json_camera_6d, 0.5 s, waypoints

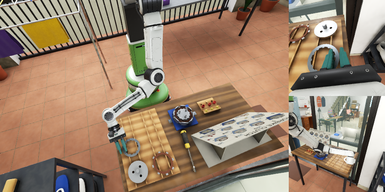R -124 316 839, 36 93 5, -92 36 -16, 21. Base. Camera 884, -7 -56 -83
{"arm": {"position": [-0.124, 0.316, 0.839], "rotation": [0.167, -0.011, -0.986, -0.918, 0.363, -0.159], "gripper": 0.021}, "base": [0.000, 0.000, 0.000]}

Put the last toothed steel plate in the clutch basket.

{"arm": {"position": [-0.124, 0.316, 0.839], "rotation": [0.167, -0.010, -0.986, -0.919, 0.362, -0.159], "gripper": 0.013}, "base": [0.000, 0.000, 0.000]}
